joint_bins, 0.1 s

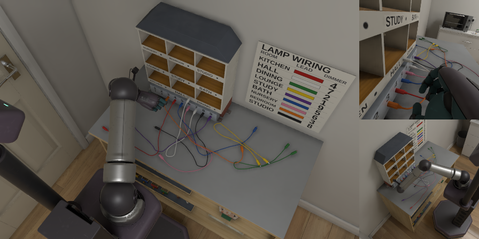R joints -30 71 19 69 108 -84 0, 592 210 65, 49 -22 -85, -7 -98 21, 9, tips 18 30 107, 17 64 108, 6 43 74, -10 41 66, -21 39 60. Torso joints 735. Base. Camera -88 -370 1327, 43 30 -85, 51 -86 -5

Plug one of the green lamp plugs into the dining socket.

131 126 127 133 127 131 130 11 128 133 128 129 124 128 128 128 128 128 128 128 128 128 128 128 128 128 128
